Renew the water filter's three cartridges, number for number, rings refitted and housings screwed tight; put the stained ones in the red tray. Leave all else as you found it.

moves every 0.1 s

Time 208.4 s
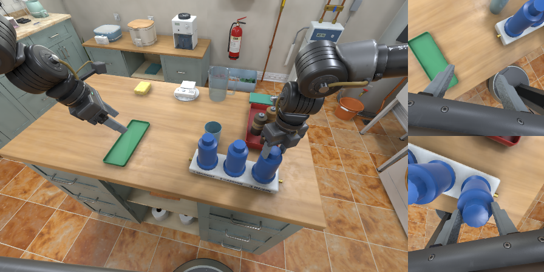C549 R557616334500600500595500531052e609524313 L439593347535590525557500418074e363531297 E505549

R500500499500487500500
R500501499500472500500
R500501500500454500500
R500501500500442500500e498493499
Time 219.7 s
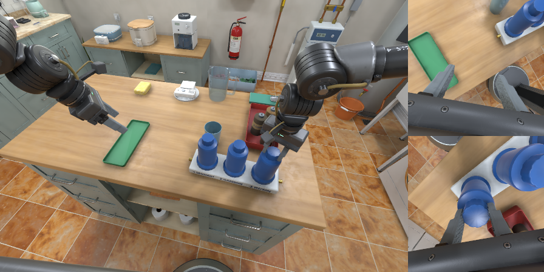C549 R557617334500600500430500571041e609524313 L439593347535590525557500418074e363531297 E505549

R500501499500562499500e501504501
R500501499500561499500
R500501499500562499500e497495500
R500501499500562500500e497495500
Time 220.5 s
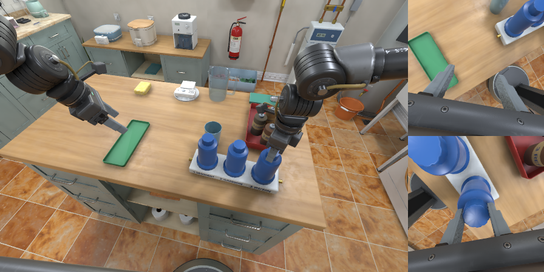C549 R557618334500600500562500579041e609525313 L439593347535590525557500418074e363531297 E505549

R500500499500523500500
R500500499500525500500
R500500499500525500500e499500500
R500500499500521500500
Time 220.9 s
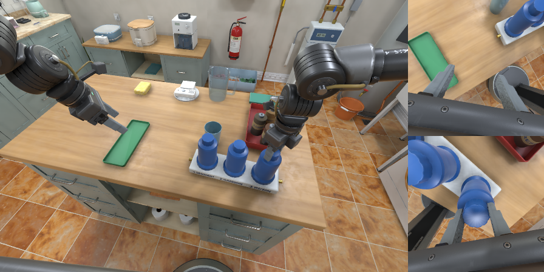C549 R557618334500600500582500557041e609526313 L439593347535590525557500418074e363531297 E505549

R500500499500514500500
hold
hold
hold
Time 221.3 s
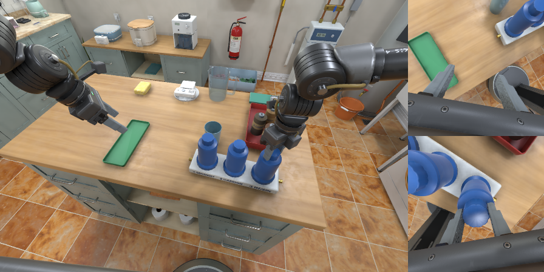C549 R557617334500600500588500548041e609526313 L438593347535590525557500418074e363531297 E505549

R500500500500503500517
hold
hold
hold
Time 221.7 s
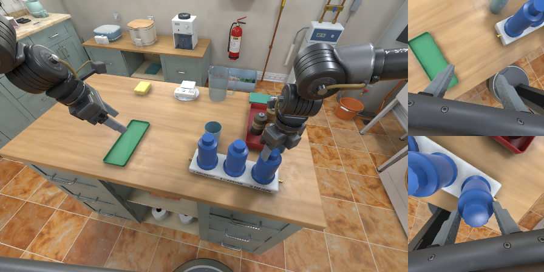C548 R557617335500600500589500546058e609526313 L439593347535590525557500418074e363531297 E505549

R500496500500501500540 L500500500500499500536
R500488500500500500540e497484496
R501475499500499500538e497471491
R503461497e501465486
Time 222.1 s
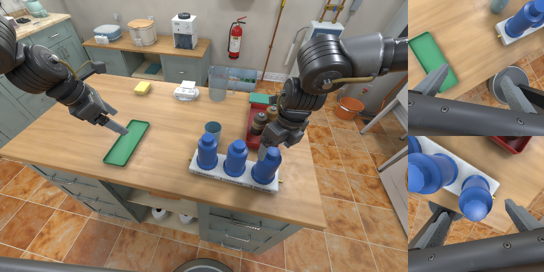C549 R557611334500600500589500546098e609521311 L438593347535590525558500419099e363531297 E505549

R507453492500497500500e508466481
R515455486500494500500e515466475
R520463482499491500500e516466471
R519473484499492500500e514473474
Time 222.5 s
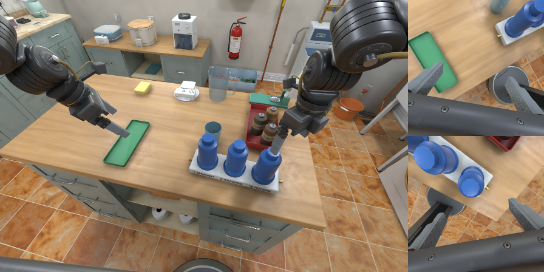C548 R563596329500600500584500553110e613508303 L438593347535590525558500418110e363531297 E505549

R513484488499494500500
R507492495
hold
R500500500
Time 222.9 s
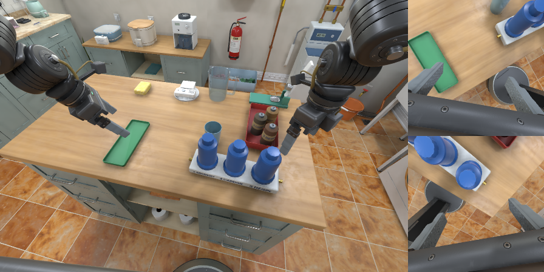C549 R565592327500600500582500557110e616504298 L438593347535590525558500419110e363531297 E505549

hold
hold
hold
R500500500
hold
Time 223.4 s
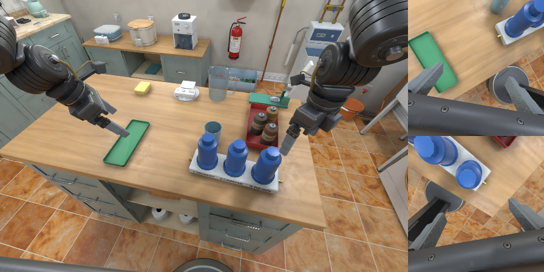C548 R565592327500600500583500556110e616504298 L438593347535590525558501419110e363531297 E505549

hold
hold
hold
hold
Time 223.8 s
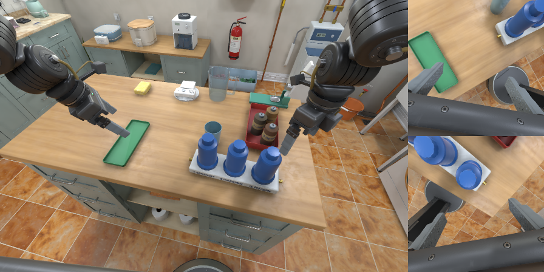C549 R565592327500600499583500556110e616504298 L438593347535590525558500419110e363531297 E505549

hold
hold
hold
hold
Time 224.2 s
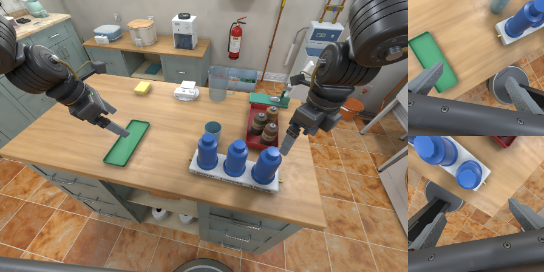C549 R565592327500600499583500556110e616504298 L438593347535590525558500419110e363531297 E505549

done
